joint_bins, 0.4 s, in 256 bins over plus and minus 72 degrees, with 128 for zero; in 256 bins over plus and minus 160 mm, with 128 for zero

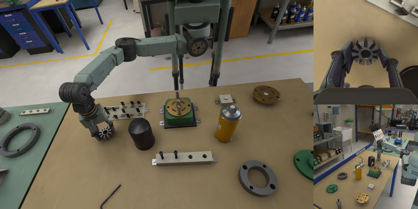R joints 68 100 -84 68 -83 99 -33, 746 -343 34, 0 0 -100, -57 82 0, 55. Torso joints 554. Base. Camera 1030 45 600, -61 -26 -75, -22 96 -15

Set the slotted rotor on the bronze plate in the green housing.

128 137 134 129 135 137 133 87 128 128 128 128
